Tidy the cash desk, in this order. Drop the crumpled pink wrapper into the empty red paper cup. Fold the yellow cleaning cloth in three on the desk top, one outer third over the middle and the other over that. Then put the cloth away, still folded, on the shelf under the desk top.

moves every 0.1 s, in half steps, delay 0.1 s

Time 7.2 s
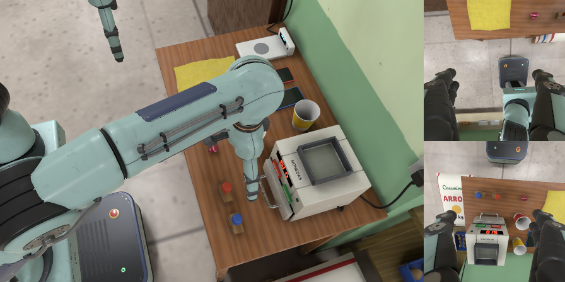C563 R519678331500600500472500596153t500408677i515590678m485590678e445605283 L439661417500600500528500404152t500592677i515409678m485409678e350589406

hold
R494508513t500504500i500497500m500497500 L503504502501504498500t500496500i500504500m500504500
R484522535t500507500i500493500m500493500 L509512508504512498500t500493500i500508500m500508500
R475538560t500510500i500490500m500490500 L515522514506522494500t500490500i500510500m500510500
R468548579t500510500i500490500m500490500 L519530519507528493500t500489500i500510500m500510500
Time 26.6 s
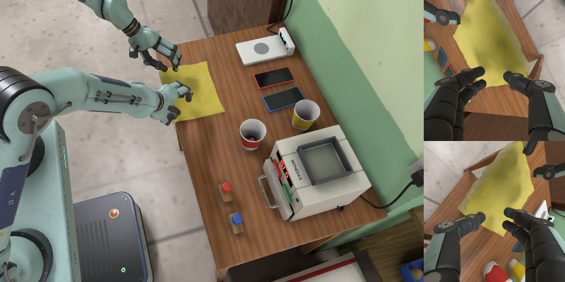C563 R477739408532582548545442568037t500470677i515529678m485529678e423615327 L465739450556582486420557519036t500530677i515471678m485471678e365618447

R478492486512500496500t500493500i500507500m500507500 L472494496495498490500t500506499i500493500m500493500e447512516
R469490482516502494500t500490500i500510500m500510500 L463490498494498487500t500510500i500490500m500490500e432518520
R469490482516502494500t500489500i500511500m500511500 L464490496493498486500t500511500i500489500m500489500e428524523
R473492483517502496500t500489500i500512500m500512500 L467492495491498485500t500512500i500489500m500489500e424530522
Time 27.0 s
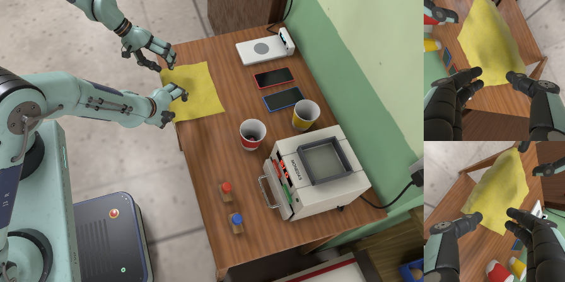C563 R472737405535576555544435562052t500462677i515536678m485536678e420612325 L460737449562577485424563516051t500537677i515464678m485464678e356620450

R475492484517504496500t500489500i500512500m500512500e499490487 L469492497491498485500t500512500i500488500m500488500e423534519
R473496483518504495500t500490500i500511500m500511500e500496496 L467496495492498483500t500510500i500489500m500489500e421546523
R471508481522502493500e507508507 L466508497490498479500t500507500
R476520482526504493500 L469520499487498475500
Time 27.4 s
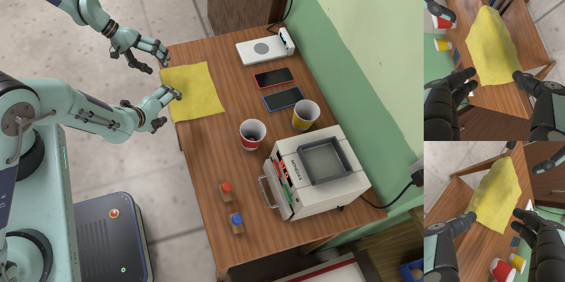C563 R467736402539567563543426552077t500450677i515549678m485549678e419610323 L453736448570569481432573511077t500551677i515451678m485451678e341627454

R484534487527504491500 L480532501487498475500e409616537
R493542493525504490500 L489542502488496478500e430618531
R500552493524504492500 L496550502488496478500e445628526
R500556496526502493500 L499556502488498478500
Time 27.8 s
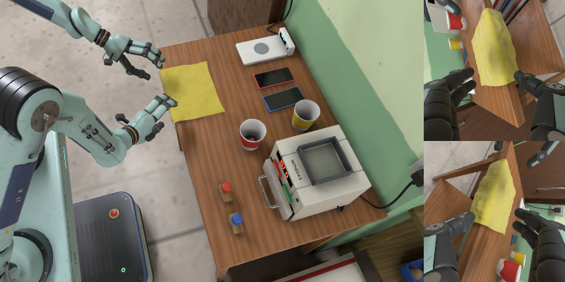C563 R464743400545552573539415536082t500448677i515551678m485551678e424618329 L449743449581554478445584503082t500553677i515449678m485449678e322650461

R502558497526502493500 L499560502488498478500
R506558499527504491500 L503558502489496476500e461636501
R509558504528504490500 L509558504489496476500
R520550513524502492500 L523550501490498479500
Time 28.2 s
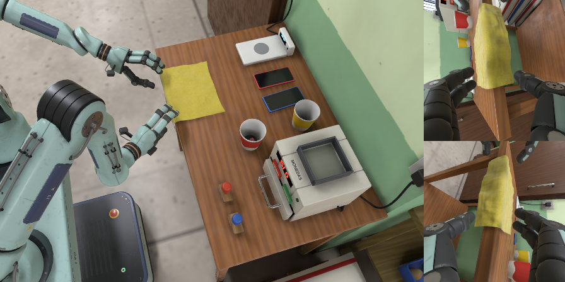C563 R465755399549535580535408518082t500448677i515552678m485552678e436639338 L450755449590537476461592494082t500553677i515449678m485449678e313678464

R539530532515500495500 L549530498
R549510549 L566508493
R547500557500500500500e484502514 L567500489
R537498553e481498514 L555500488500498500500
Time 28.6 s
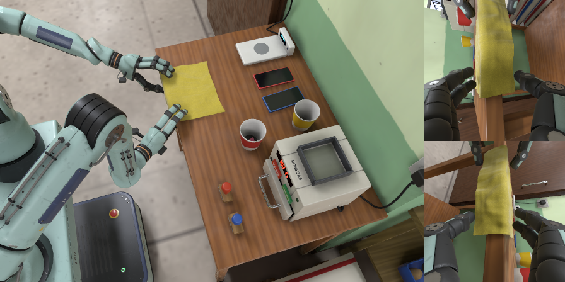C563 R473760407551526582532406509082t500448677i515552678m485552678e443654341 L461760448592529474467594491082t500553676i515449678m485449678e317696465

R527498546e486500510 L545500489
R523500531e491504506 L534500491
R512498515 L518498495
R502498504
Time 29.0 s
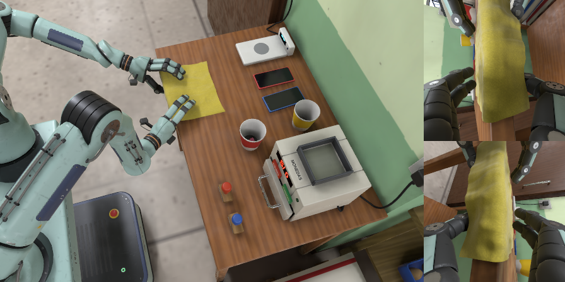C563 R479760416551526582533406510082t500448677i515552678m485552678e440654343 L470760446592529475467594490082t500553676i515449678m485449678e325701467

hold
hold
hold
R494492494t500503500i500497500m500497500 L494490498t500497500i500503500m500503500
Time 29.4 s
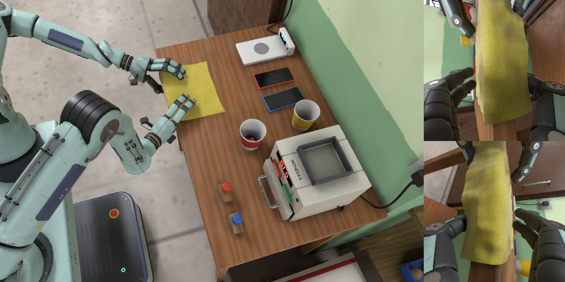C563 R479760416551527582533406510082t500448677i515552678m485552678e439654343 L470760446592529475467594490082t500553676i515449678m485449678e325701467

R489484488t500505500i500495500m500495500 L486482500t500495500i500505500m500505500
R482480476502500501500 L473480504t500495500
R475484465t500505500i500495500m500495500 L464484508t500495500i500505500m500505500
R471492457t500505500i500495500m500495500 L455490511t500495500i500505500m500505500
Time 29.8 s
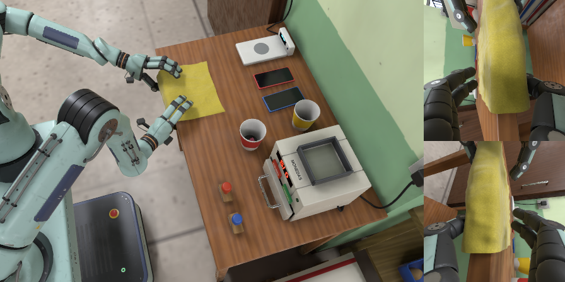C563 R476757412551526582533406510073t500452677i515547678m485547678e439651342 L466757447592530476467594490073t500549677i515453678m485453678e322698467

R467498455t500505500i500495500m500495500 L450496511t500495500i500505500m500505500
R469498468t500505500i500495500m500495500 L456498502t500495500i500505500m500505500
R471496481t500505500i500495500m500495500e491498506 L466496494t500495500i500505500m500505500
R477494492t500506500i500495500m500495500e488496507 L477494492t500495500i500505500m500505500
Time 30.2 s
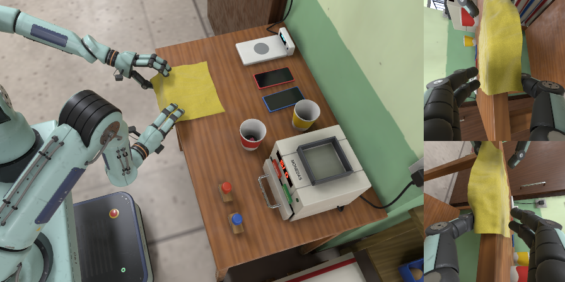C563 R469756405551526582533406510062t500457677i515542678m485542678e441649340 L456756448592530476467594490062t500543677i515458678m485458678e314693464

R480494494t500506500i500495500m500495500 L480494494t500495500i500505500m500505500
R484492495t500506500i500495500m500495500 L484492495t500495500i500505500m500505500
R486492496t500506500i500495500m500495500 L486492496t500495500i500505500m500505500
R485494497t500506500i500495500m500495500 L486492496t500495500i500505500m500505500
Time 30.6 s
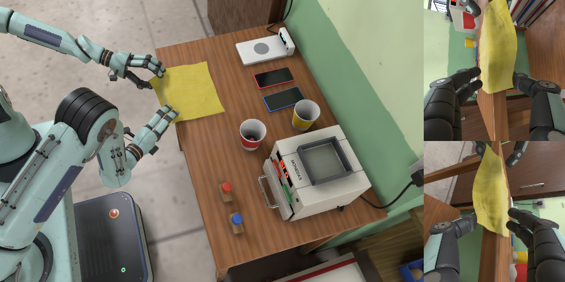C563 R465754403551526582533406510050t500464677i515536678m485536678e440648340 L452754447592529476467594490051t500537677i515464678m485464678e310691462

R485494497t500506500i500494500m500495500 L486494496t500495500i500505500m500505500
R488494497t500506500i500494500m500495500 L489496495t500495500i500505500m500505500
R491496496t500506500i500494500m500495500 L491498496t500495500i500505500m500505500
R492500497t500506500i500494500m500495500 L492498497t500495500i500505500m500505500
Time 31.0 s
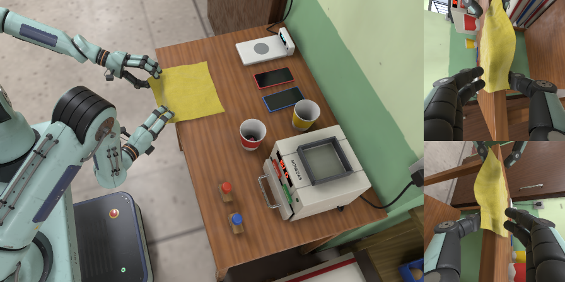C563 R462753403551526582533406510036t500472677i515530678m485531678e439647341 L449753446592529475467594490039t500531677i515469678m485469678e307690461

R494500498t500506500i500494500m500495500 L492498497t500495500i500505500m500505500
R492498497t500506500i500494500m500495500 L492498497t500495500i500505500m500505500
R492498497t500506500i500494500m500495500 L492498497t500495500i500505500m500505500
R494500498t500506500i500494500m500495500 L494500498t500495500i500505500m500505500
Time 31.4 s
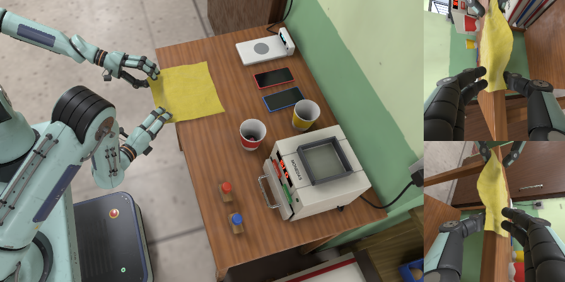C563 R461753402551526582533406510023t500479677i515523678m485525678e438647341 L448753446592529475467594490027t500525677i515475678m485475678e306689461

R494502498t500506500i500494500m500495500 L496502500t500495500i500505500m500505500
Rt500506500i500494500m500495500 L496502500t500495500i500505500m500505500
R497502498t500506500i500494500m500495500 L497502498t500495500i500505500m500505500
R497502498t500506500i500494500m500495500 L495502497t500495500i500505500m500505500
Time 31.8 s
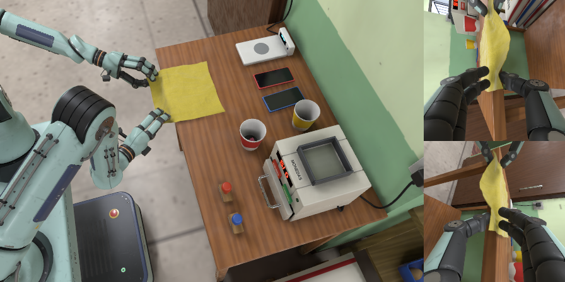C563 R460753402551526582533406510009t500486677i515516678m485519678e438647341 L446753446592529475467594490016t500519677i515481678m485481678e305689460

R495502497t500506500i500494500m500495500 Lt500495500i500505500m500505500
R497502498t500506500i500494500m500495500 L496502500t500495500i500505500m500505500
R497502498t500505500i500494500m500495500 L497502498t500495500i500505500m500505500
Ri500494500m500495500 L497500498t500495500i500505500m500505500
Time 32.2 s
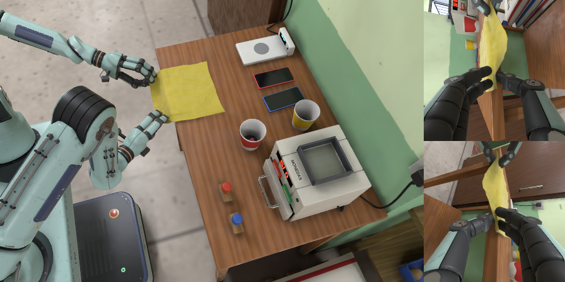C563 R459754401551526582533406510000t500493677i515510679m485514678e438648341 L446754445592529475467594490004t500513677i515487678m485487678e304689460

R496500500t500503499i500493499m500495500 L497500498t500495500i500505500m500505500
Rm500494500 L498498499t500495500i500505500m500505500
R498498499i500496498m500494499 L500498500t500495500i500505500m500505500
R501496498m500494499 L500496500i500506500m500506500
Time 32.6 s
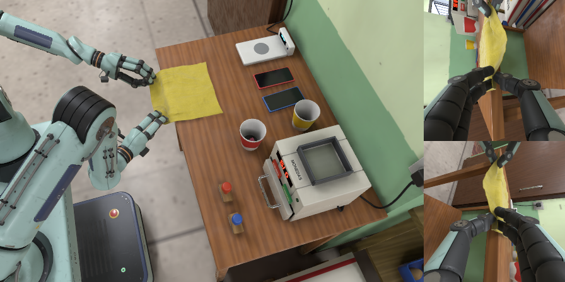C563 R458754401551526582533406510000t500492678i515508680m485509679e438648341 L445753445592529475467594490000t500509677i515491679m485491679e303689459

Rt500508497i500493497m500496498 Lt500495498i500505498m500505498
R500498500t500516492i500486494m500489495 L500498500t500485493i500512495m500512495
Rt500523488i500480491m500483492 Lt500477488i500518491m500518491
Rt500525486i500479490m500482491 Lt500475486i500520490m500520490
Lt500476487
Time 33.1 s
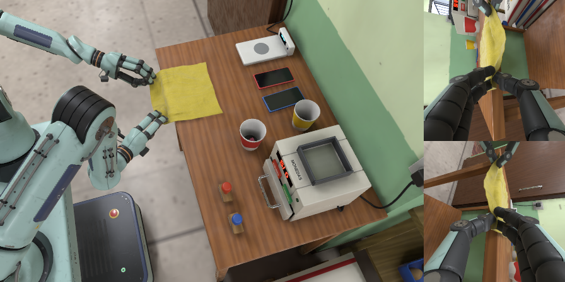C563 R458753401551526582533406510000t500493678i515507679m485508678e438647341 L445753445592529475467594490000t500507677i515493679m485493679e303689459

hold
hold
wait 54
R496472495498500506500 L494472501497502508500
R493442493497502512500e475418472 L490442501496502517500
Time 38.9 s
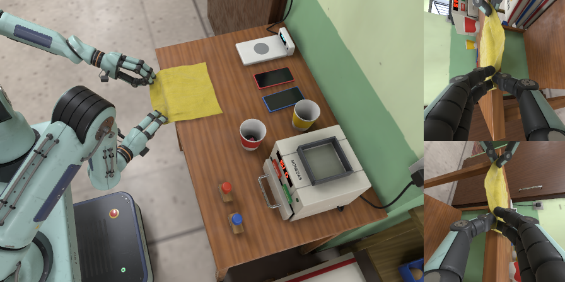C563 R458753401551527582534406510000t500493677i515507679m485508678e438647341 L445753445592530475467594490000t500506677i515493679m485493679e303689459

R491426492495502516500e449394469 L489426498495500518500
R492428495494500517500e429392470 L489428498496500517500
R492428497494500517500e422396466 L492430502495500516500
R495430497494500517500e426406459 L496428500495500516500
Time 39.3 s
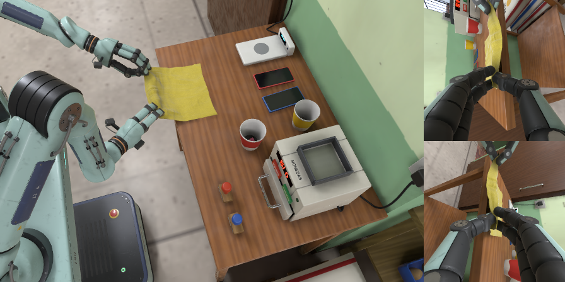C563 R456738400547535581544411513000t500493677i515507679m485508678e429628335 L442738445587541474455588487000t500506677i515493679m485493679e307663459

R495430497495500516500e431416453 L497430498495500516500
R496430500495500516500e434424448 L497430498495500516500
R496432500495500516500e440430442 L497432498495502516500
R497432498495502516500e457436434 L497432498495502516500
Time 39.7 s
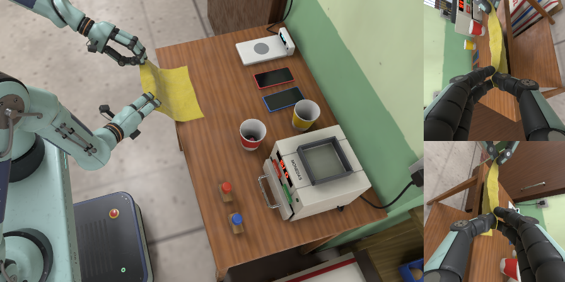C563 R455723400542544580554418516000t500493677i515507679m485508678e414609325 L441723445582550472445582484000t500506677i515493679m485493679e316635452

R498432496495502516500e476442423 L497432498496500514500
R497430498496500517500e488448416 L497432501497500515500
R496430500496500517500 L497430498495500516500
R498430499495500516500 L497430498495500516500
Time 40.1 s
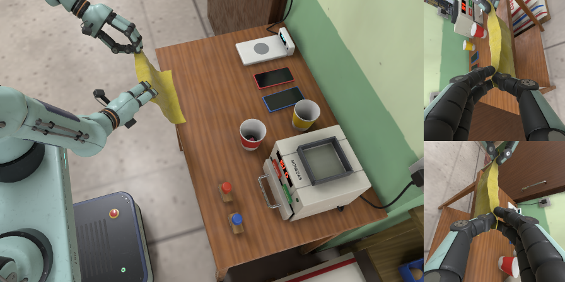C563 R454709399537551578564425518000t500493677i515507679m485508678e408597309 L440709445576559470435574482000t500506676i515493679m485493679e327612437

R497438498495500516500 L498440499496500514500
R497450498497500512500 L498452499495502511500e561448435
R498472499497500508500 L500470500e543470459
R502488501 L500488500499500502500e514490485
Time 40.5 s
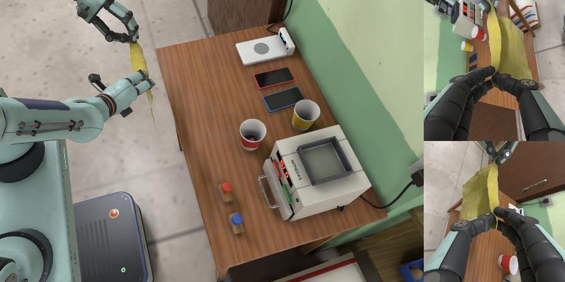C563 R453697399532556576571432520000t500494677i515507679m485508678e408590294 L440697444569565468428567480000t500506676i515493679m485493679e341596420

Le496500502
hold
L500500500
hold
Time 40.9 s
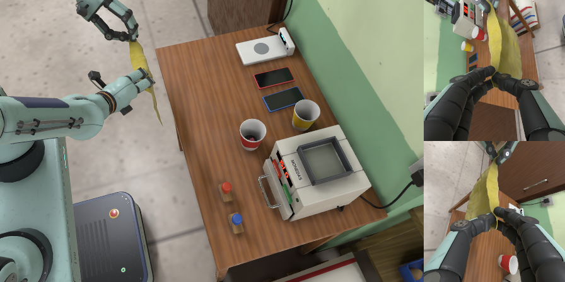C563 R453696399531557576571433521000t500494677i515507679m485508678e408590292 L439696444569565468428566479000t500506676i515493679m485493679e343595418

hold
R502528501 L503526502
R508556503499500502500 L508554503499500502500
R512578508500498504500 L513574506
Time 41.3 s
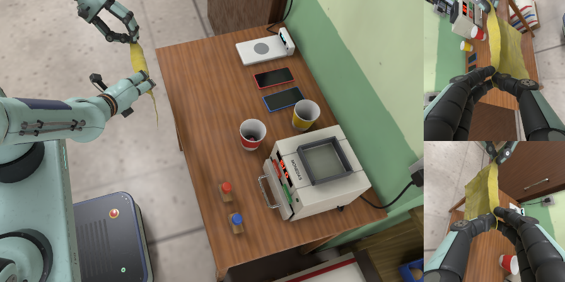C563 R454700398531557576571433521000t500494677i515507679m485508678e409590294 L440700444569565468428566479000t500506676i515493679m485493679e340597421

R517584506500498504500 L519582508500500504500
R536580507500500504500 L536578507500500504500e500574584
R557568515498500506500 L557566515498500506500e517578585
R576552523497500508500 L575550525500500507500e538572574
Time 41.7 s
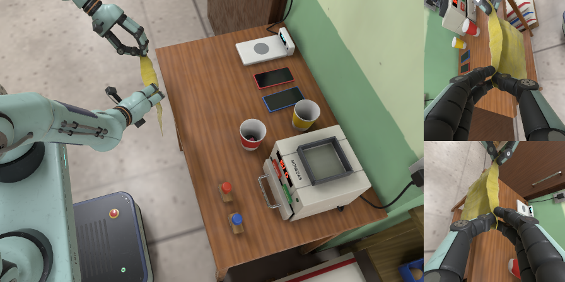C563 R459717401529559575573436522000t500494677i515507679m485507678e419599306 L446717446568566467427564478000t500505676i515493679m485493679e335612440

R589534524497500508500 L588534526500500507500e555562559
R591526521498500506500e577546495 L590524523500498507500e565554547
R588526522500500507500e576548492 L589524524500498507500e577544536
R586534525500498507500 L585532527500498507500
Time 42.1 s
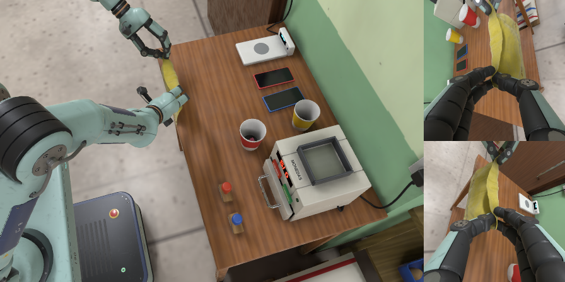C563 R478725406526561574577440523000t500494677i515507679m485507678e435609308 L464724451564569466423560478000t500505676i515493679m485493679e346627454

R586542525498500506500 L585540527498498506500
R584544521498500506500 L583544523498498506500
R578546522498500506500 L578548522498500506500
R571544520500500504500 L568544520501500506500
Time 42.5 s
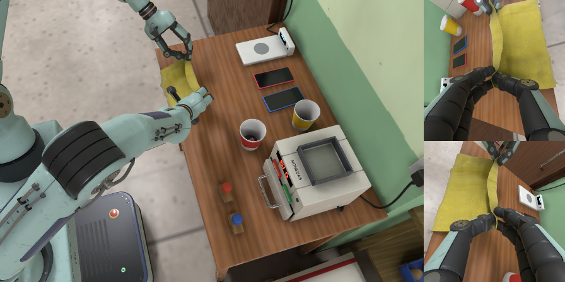C563 R495734411523564574580444524000t500494677i515507679m485507678e453622306 L482734457560571465420556477000t500505676i515493679m485493679e364637460

R558538516500500504500 L558538516500498504500
R540526512 L542526513501498503500
R529518507 L528518509
R508506503 L508506503
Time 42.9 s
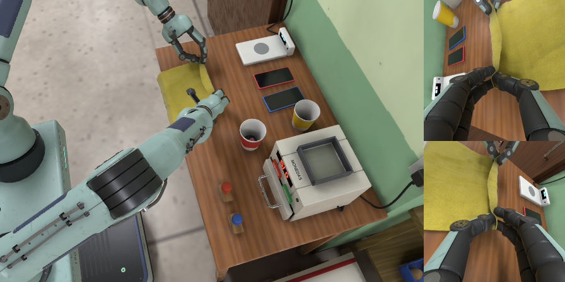C563 R507742415521565573581447524000t500494677i515507679m485507678e466637302 L494741460558573464419553477000t500505676i515493679m485493679e378646462

R488498497 L488498497
R465490492500500500500 L466490490
R448490485 L448488485
R441500481499500502500 L440498482499500502500
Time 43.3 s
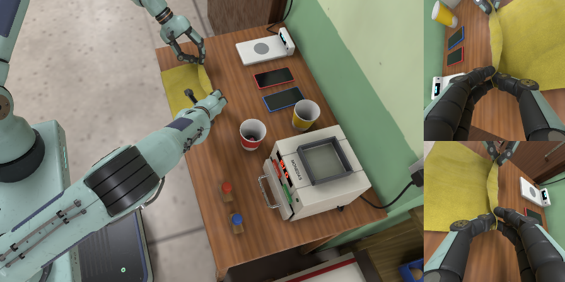C563 R503741414521565573581447524000t500494677i515507679m485507678e465636302 L490741459558573465419553476000t500505676i515493679m485493679e377645462

R440514482500500504500 L440514482500500504500
R449524483498500506500e474482526 L448526485498500506500
R458526487e479490525 L458524487
R474516493499500502500e489496514 L474516493
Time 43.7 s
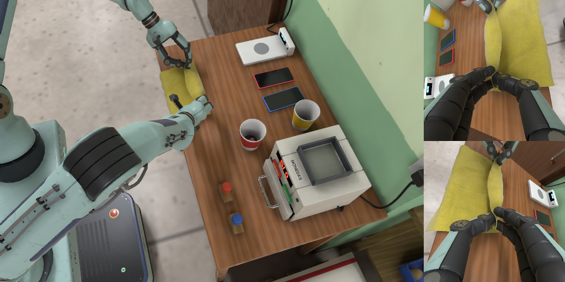C563 R491744410519566573582449524000t500494677i515507679m485507678e458629307 L478744456557575465418551476000t500505676i515493679m485493679e369641462

R491508496 L489506498499500502500
R498502499499500502500
R500500500 L501500498499502502500
hold
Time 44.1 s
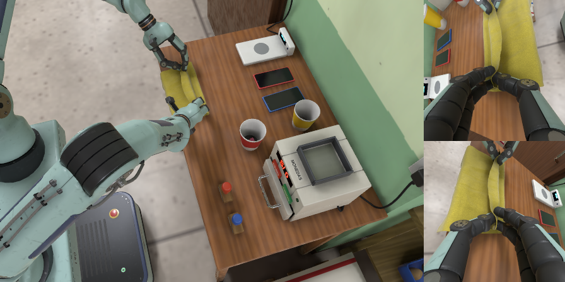C563 R489746409519566573583450524000t500494677i515507679m485507678e456629309 L475745455556575464417550476000t500505676i515493679m485493679e367641462

hold
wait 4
R502500501t500519489i500484492m500487493 L503500499500498500500t500483490i500515492m500515492
R502502504t500501496i500500497m500502498 L504502500t500501497i500499497m500499497
R504502505t500482499i500516499m500517500 L507504500t500519500i500484499m500483499
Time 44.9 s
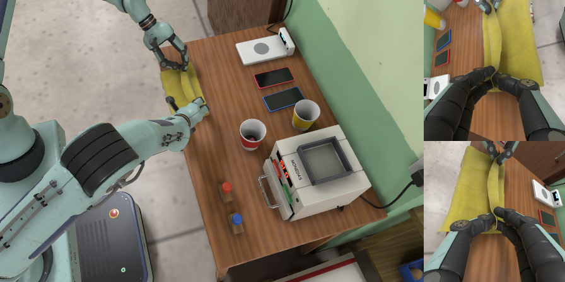C563 R489746409519566573583450525000t500494677i515507679m485507678e457629309 L476745455556575464417550476000t500505676i515493679m485493679e367641462

R501502503t500477500i500521499m500520500 L503504499t500521501i500481500m500481500
R488500497t500476501i500521500m500520501 L486502496t500524502i500479501m500479501
R470500490t500488500i500511500m500510500 L469500492t500512501i500489501m500489501
R464498489 L464498489
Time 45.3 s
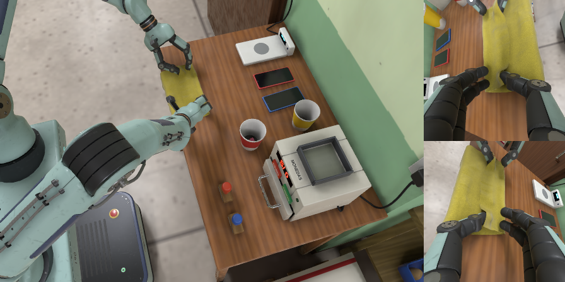C563 R489746410518566573583450525028t500474676i515525678m485525678e456629309 L475746455556575464417550475026t500525676i515476678m485476678e367641462

R468502491t500497501 L469500489
R480502494 L480500494t500503501
R488498497 L488498497t500504501
R488486497 L488486497
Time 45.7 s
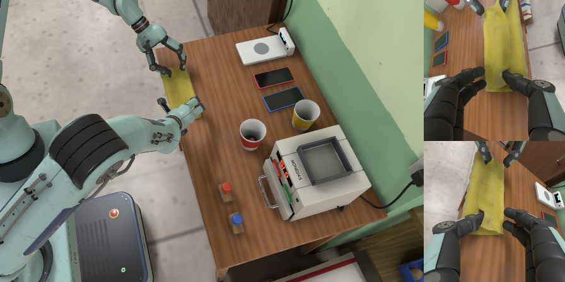C563 R482746408519566573583450524035t500471676i515529677m485529678e452626311 L469746453556575464417550475035t500528676i515471678m485471678e362639462

R480474494t500497501 L481474492
R464468489t500500501 L465468487t500500499
R454468487t500501500 L454466487t500499500
R451460487 L451462487t500498500
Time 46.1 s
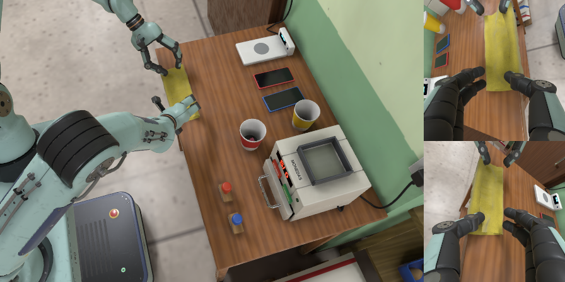C563 R478742406518566573583450524038t500468677i515529677m485529678e449621310 L465741451556575464417550475038t500532677i515471678m485471678e358634459

R458456487 L458458487500500500500
R475470491 L475470491
hold
hold
